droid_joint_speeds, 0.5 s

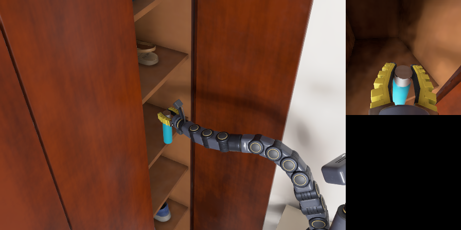R joints -17 10 11 18 68 -11 99, 633 -63 483, 91 -39 -16, -39 -92 0, 27. Camera 36 878 1442, 39 -65 -66, -87 -50 -2

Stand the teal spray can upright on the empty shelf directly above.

[-0.10, 0.17, 0.05, -0.21, 0.57, 0.07, -0.61, 1.00]
